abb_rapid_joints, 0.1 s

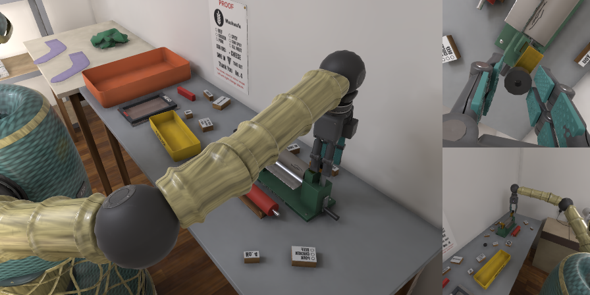R joints 113 21 80 71 112 96 -96, 869 -35 177, -1 1 -100, 57 82 0, 41. Torso joints 410. Camera 692 -680 722, -9 79 -61, 100 6 -6
MoveAbsJ [113.2,20.8,79.7,70.6,111.8,95.6,-96.4], vmax, fine, tool0;
g_MoveTo 40.7;
Set_torso [410.0];

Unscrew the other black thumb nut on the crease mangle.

MoveAbsJ [114.4,20.8,77.9,70.7,113.1,94.3,-70.8], vmax, fine, tool0;
Set_torso [408.9];
